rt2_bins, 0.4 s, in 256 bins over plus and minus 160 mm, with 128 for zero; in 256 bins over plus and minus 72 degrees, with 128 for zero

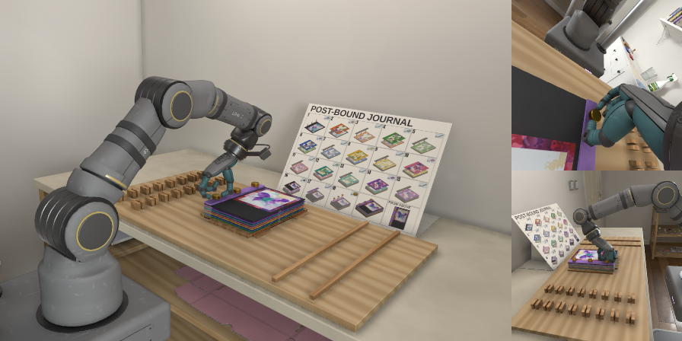R 449 65 889, 0 0 -100, -91 41 0, 14, tips 14 21 90, 14 58 92, 5 37 62. Base. Camera -265 -634 1254, 75 60 -28, 64 -77 5

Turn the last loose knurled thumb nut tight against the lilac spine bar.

0 127 128 128 128 128 124 236 128 132 129 129 123 128 128 128 128 128 128 128
